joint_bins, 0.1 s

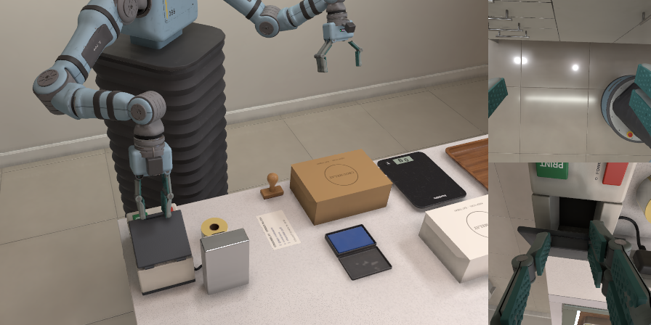R joints 4 69 98 -126 91 -132, 343 -543 1050, 12 -26 -96, 67 73 -12, 40. L joints 46 13 80 30 -108 143, 541 223 1084, 29 -30 -91, -68 -73 2, 120. Torso joints 485. Camera 851 -1136 1780, -34 71 -62, 90 43 0

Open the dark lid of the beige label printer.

132 126 125 129 132 125 0 128 128 128 129 128 128 255 128
